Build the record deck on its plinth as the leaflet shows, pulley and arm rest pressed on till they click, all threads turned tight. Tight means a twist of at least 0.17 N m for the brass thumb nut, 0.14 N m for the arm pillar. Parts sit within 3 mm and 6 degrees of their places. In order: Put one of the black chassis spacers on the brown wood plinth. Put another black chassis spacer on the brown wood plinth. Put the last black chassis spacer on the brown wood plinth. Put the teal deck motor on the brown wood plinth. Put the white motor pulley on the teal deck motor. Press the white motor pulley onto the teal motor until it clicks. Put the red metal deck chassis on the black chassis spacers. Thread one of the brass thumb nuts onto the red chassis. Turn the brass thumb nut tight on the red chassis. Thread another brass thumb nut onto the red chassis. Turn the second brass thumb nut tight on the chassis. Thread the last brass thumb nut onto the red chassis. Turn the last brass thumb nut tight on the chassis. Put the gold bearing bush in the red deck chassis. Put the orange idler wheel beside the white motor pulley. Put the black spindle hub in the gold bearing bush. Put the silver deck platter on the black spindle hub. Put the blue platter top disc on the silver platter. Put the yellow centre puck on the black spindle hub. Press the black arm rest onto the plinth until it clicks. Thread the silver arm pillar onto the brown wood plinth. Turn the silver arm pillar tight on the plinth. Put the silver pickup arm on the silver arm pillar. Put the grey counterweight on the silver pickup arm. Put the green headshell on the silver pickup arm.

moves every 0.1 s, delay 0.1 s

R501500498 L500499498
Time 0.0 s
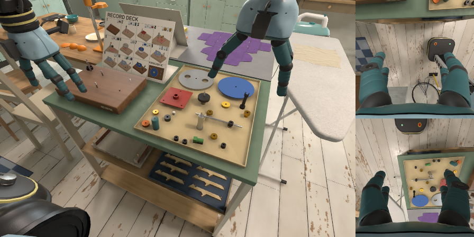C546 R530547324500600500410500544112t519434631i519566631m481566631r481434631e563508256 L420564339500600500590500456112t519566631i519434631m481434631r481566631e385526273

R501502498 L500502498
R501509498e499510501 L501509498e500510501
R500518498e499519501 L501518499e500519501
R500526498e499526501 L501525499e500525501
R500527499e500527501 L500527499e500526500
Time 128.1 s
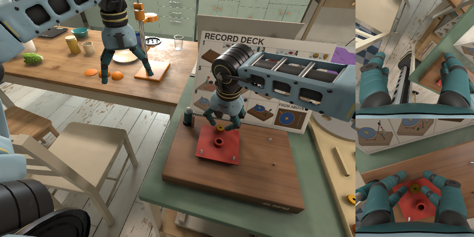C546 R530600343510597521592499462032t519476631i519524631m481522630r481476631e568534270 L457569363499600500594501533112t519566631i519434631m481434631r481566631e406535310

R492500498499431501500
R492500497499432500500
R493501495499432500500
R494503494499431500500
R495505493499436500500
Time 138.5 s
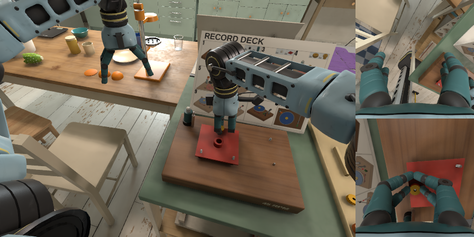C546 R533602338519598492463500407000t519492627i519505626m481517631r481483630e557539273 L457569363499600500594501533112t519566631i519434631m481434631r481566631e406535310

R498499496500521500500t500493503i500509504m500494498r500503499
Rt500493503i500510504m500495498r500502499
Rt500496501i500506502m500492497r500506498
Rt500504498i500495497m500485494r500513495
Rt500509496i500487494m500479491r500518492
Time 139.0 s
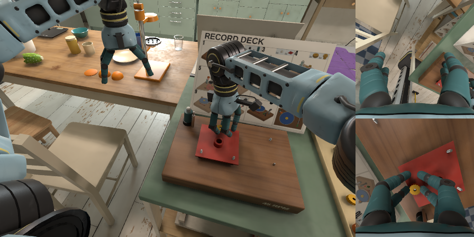C546 R532602337517598488440500420010t519486630i519512629m481518631r481482631e554541274 L457569363499600500594501533112t519566631i519434631m481434631r481566631e406535310

Rt500506498i500490496m500482493r500516494
Rt500496501i500503501m500492497r500507498
Rt500487503i500516504m500502499r500497500
Rt500486503i500519505m500506500r500493501
Rm500507500r500493501
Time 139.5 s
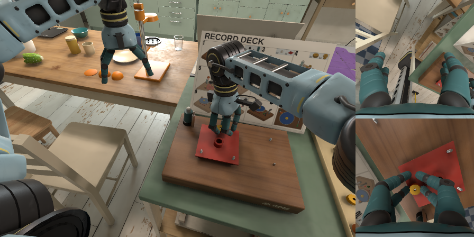C546 R532602337517598488440500420013t519483630i519513628m481519631r481481631e554541273 L457569363499600500594501533112t519566631i519434631m481434631r481566631e406535310

hold
Rm500502500r500498500
hold
R501499499500493500500
R502499500500479500500
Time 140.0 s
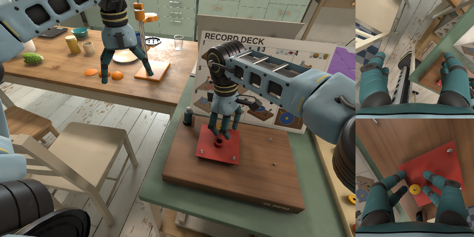C546 R532602337517598488440500420031t519477631i519524631m481524631r481476631e554541273 L457569363499600500594501533112t519566631i519434631m481434631r481566631e406535310

R503498503500461500500e504491498
R503497505500446500500
R502497506500436500500
R500498506500432500500
R498498507500431501500
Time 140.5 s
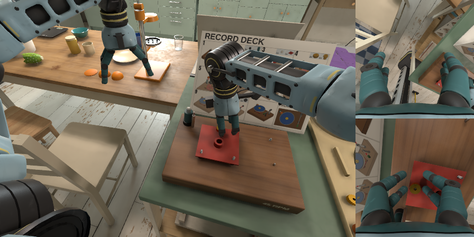C546 R533602340521598502509500400031t519477631i519524631m481524631r481476631e558537272 L457569363499600500594501533112t519566631i519434631m481434631r481566631e406535310

R497499506500432501500
R495499505500432501500
R494500504500432500500
R493499502500431500500
R492499500501431500500
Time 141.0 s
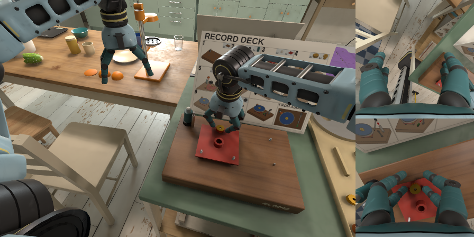C546 R530601343509598519592499462031t519477631i519524631m481524631r481476631e568536270 L457569363499600500594501533112t519566631i519434631m481434631r481566631e406535310

R492500498500431501500
R492501497500431501500
R493502496500436501500
R495502495500446501500
R496501495501462500500
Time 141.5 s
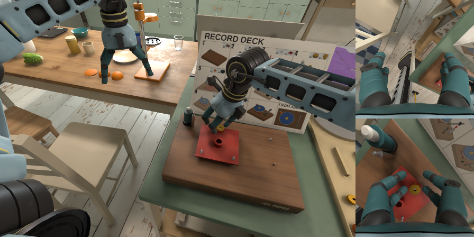C546 R526602343487598516579500562031t519477631i519524631m481524631r481476631e575542270 L457569363499600500594501533112t519566631i519434631m481434631r481566631e406535310

R498500497501480500500
R500500498500492500500
hold
hold
hold
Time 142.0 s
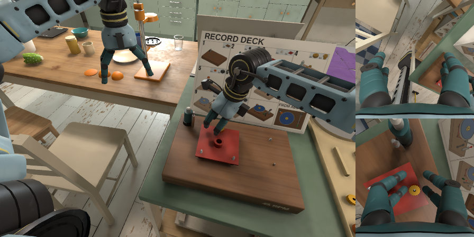C546 R525602342484598512560500580031t519477631i519524631m481524631r481476631e575544270 L457569363499600500594501533112t519566631i519434631m481434631r481566631e406535310

Rt500504500i500495500m500490500r500505500
hold
Rt500504500i500495500m500496500r500505500
Rt500504500i500495500m500499500r500505500
Rt500504500i500495500m500501500r500501500
Rt500500501i500499500m500499500r500501500
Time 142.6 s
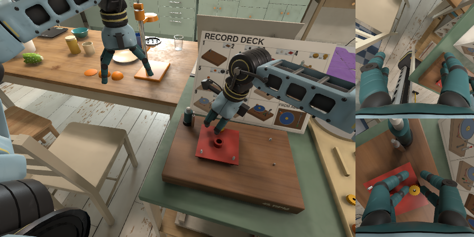C546 R525602342484598512560500580021t519481631i519518631m481518631r481481631e575544270 L457569363499600500594501533112t519566631i519434631m481434631r481566631e406535310

Rt500502499i500495498m500493498r500507498
Rt500506497i500489495m500486495r500514495
Rt500511495i500483493m500480492r500520492
Ri500486494m500481492r500520492
Ri500492496
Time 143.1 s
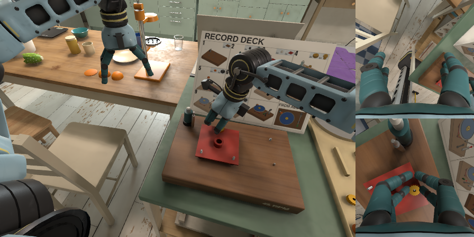C546 R525602342484598512560500580000t519491628i519505626m481516631r481482631e575544270 L457569363499600500594501533112t519566631i519434631m481434631r481566631e406535310

Rt500500501i500499500m500485494r500515494
R501499499500508500500t500494502i500509503m500495498r500505498
R502499500500522500500t500493503i500510504m500496499r500504499
R504499501500539500500t500496501i500506502m500493498r500507498e498488498
R506499501501554500500t500504499i500495498m500486495r500515495
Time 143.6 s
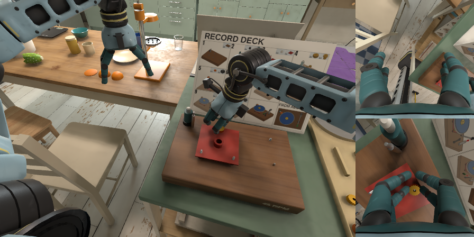C546 R526602342486598515573500569009t519485630i519511629m481517631r481482631e575544270 L457569363499600500594501533112t519566631i519434631m481434631r481566631e406535310

R508499501501564500500t500509497i500488495m500480492r500520492
R509499500500568500500t500508497i500489495r500519492
R509499498500569500500t500504498i500494497
R508499496500569500500t500499500i500501500m500485494r500513495
R508498494500569500500t500493503i500510504m500495499r500503499
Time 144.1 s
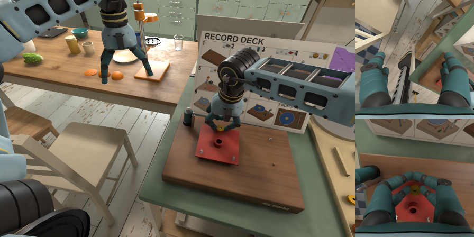C546 R530602343505598520597500475000t519491628i519504626m481517631r481483631e571537270 L457569363499600500594501533112t519566631i519434631m481434631r481566631e406535310

R507499492500569499500
R505499491500569499500t500496501i500505502m500493498r500506498
R503499490500569499500t500504498i500495498m500486495r500513495
R501499490500569500500t500508496i500488494m500480491r500518492
R500499489500569500500i500489495r500518492
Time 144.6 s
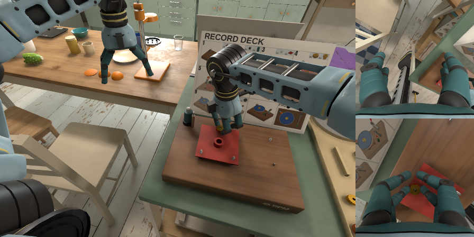C546 R533602340520598505523500403005t519488629i519509628m481518631r481483631e562537272 L457569363499600500594501533112t519566631i519434631m481434631r481566631e406535310

R498499490500564500500m500480491
R497499492500555500500t500500501i500499500m500484493r500514494
R497499494500539500500t500493503i500509504m500494498r500504499
R498499496500521500500i500510504m500495498r500503499
Rt500497501i500506502m500492497r500506498
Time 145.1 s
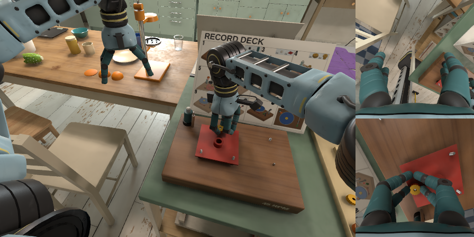C546 R532602337517598488442500418004t519487629i519507628m481518631r481483631e555541273 L457569363499600500594501533112t519566631i519434631m481434631r481566631e406535310

R499499498500502500500t500504498i500495498m500484494r500514495
Rt500509496i500488494m500479491r500519492
hold
Rt500504499i500493497m500480492
Rt500501500i500498499m500483493r500516493
Rt500494502i500506502m500492497r500507497
Rt500488503i500516505m500503500r500497500
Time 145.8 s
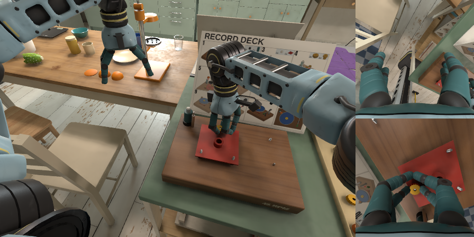C546 R532602337517598487439500421000t519491628i519504626m481517631r481483631e554541273 L457569363499600500594501533112t519566631i519434631m481434631r481566631e406535310

Rt500486503i500519505m500506500r500493500
Rm500507500r500493500
Rm500505500
Rm500502500r500498500
hold
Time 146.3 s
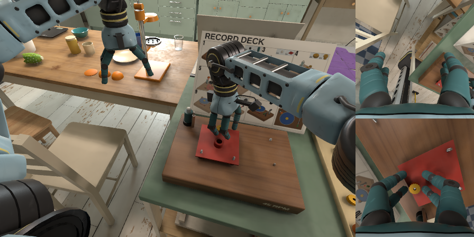C546 R532602337517598487439500421029t519477631i519522631m481523631r481477631e554541273 L457570363499600500594501533112t519566631i519434631m481434631r481566631e406535310

R502499499500492500500
R502499501500478500500
R503498503500461500500
R503497505500446500500e510488496
R502497506500437500500
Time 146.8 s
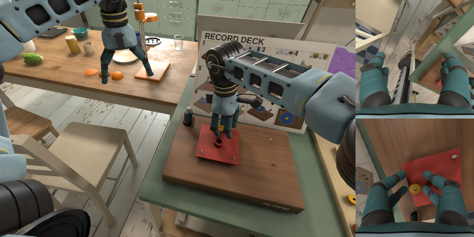C546 R532602338519598492460500408031t519476631i519524631m481524631r481476631e555540273 L457569363499600500594501533112t519566631i519434631m481434631r481566631e406535310

R500498506500432500500
R498499506500431500500
R497499506500431500500
R495499505500432501500
R494499504500432501500
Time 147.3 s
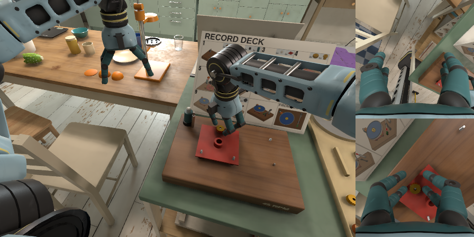C546 R532602342517598512559499420032t519476631i519524631m481524631r481476631e564535271 L457570363499600500594501533112t519566631i519434631m481434631r481566631e406535310

R493499502500431501500
R492499500500431500500
R492500498500431500500
R492501497501431501500
R493502496500437501500
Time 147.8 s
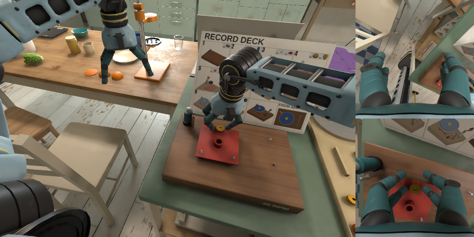C546 R528601343498598520599499515032t519476631i519524631m481524631r481476631e573539270 L457570363499600500594501533112t519566631i519434631m481434631r481566631e406535310

R495502495500446501500
R496501495500462500500
R498500497501479500500
hold
hold
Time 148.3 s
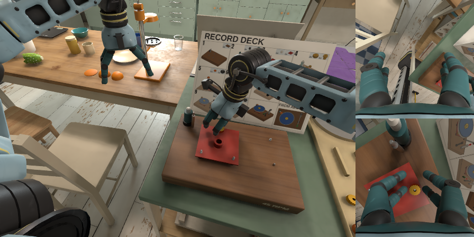C546 R525602342484598513562500579032t519476631i519524631m481524631r481476631e575544270 L457570363499600500594501533112t519566631i519434631m481434631r481566631e406535310

R501500498
hold
hold
Rt500505500i500495500m500495500r500510500
hold
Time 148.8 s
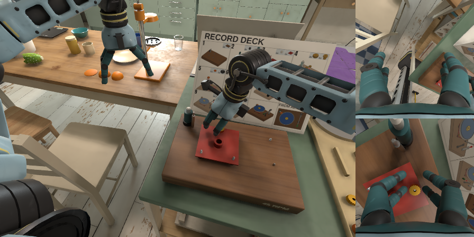C546 R525603342484598513560499580031t519476631i519524631m481524631r481476631e576544270 L457570363499600500594501533112t519566631i519434631m481434631r481566631e406535310

Rt500505500i500495500m500495500r500504500
Rt500505500i500495500m500495500r500499500
Rt500505500i500495500m500495500r500499500
Rt500501500i500499500m500499500r500502500
Rt500502499i500495498m500494498r500508498
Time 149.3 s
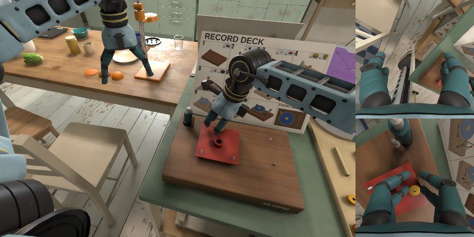C546 R525603342484598513561499580017t519484631i519517631m481518631r481481631e576544270 L457570363499600500594501533112t519566631i519434631m481434631r481566631e406535310

R500499498t500506497i500489495m500488495r500515495
Rt500510495i500483492m500481492r500520492
hold
Rt500504498i500493497r500519492
Rt500500501i500500501m500486494r500515494
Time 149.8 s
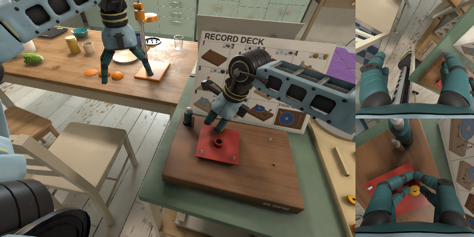C546 R525603342484598513561500580000t519492627i519504626m481517631r481483631e576544270 L457570363499600500594501533112t519566631i519434631m481434631r481566631e406535310

R501499499500508500500t500493503i500509504m500496499r500504499
R503499501500522500500i500509504m500497499
R505498502500539500500t500497501i500505502m500494498r500507498e497489499
R507499502500554500500t500504498i500495497m500487495r500514494e494485499
R508498501500563500500t500509496i500488494m500481492r500520491
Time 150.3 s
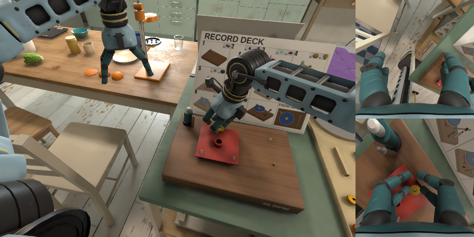C546 R526602343489598517583500556009t519486630i519511629m481518631r481482631e575543270 L457570363499600500594501533112t519566631i519434631m481434631r481566631e406535310

R509498500500568500500r500519492
R509498498500569500500i500493497
R509498496501569500500t500500501i500499500m500486494r500515494
R508498494501569500500t500494503i500509504m500496499r500505499
R507498492500569500500t500493503r500504499
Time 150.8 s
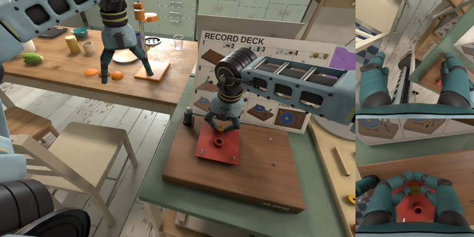C546 R531602343509598519589500455000t519491628i519505626m481518631r481483631e570536270 L457569363499600500594501533112t519566631i519434631m481434631r481566631e406535310

R505498491500569500500t500496501i500505502m500493498r500507498
R504499490500569499500t500504498i500495498m500486495r500514495
R502499489500569499500t500509496i500488494m500481492r500519492
R500499489500569500500m500481492
R498499490500564500500t500504499i500493497
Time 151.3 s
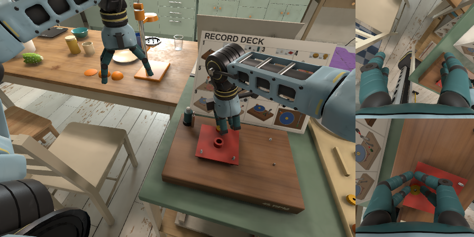C546 R533602339521598501501500400000t519492627i519505626m481518631r481484631e560537272 L457569363499600500594501533112t519566631i519434631m481434631r481566631e406535310

R497499491500555500500t500499500i500499500m500486494r500513494
R497499493500539500500t500493503i500509504m500496499r500503499
R498499496500521500500
Rt500497501i500505502m500493498r500506498
Rt500504498i500495498m500486495r500514495
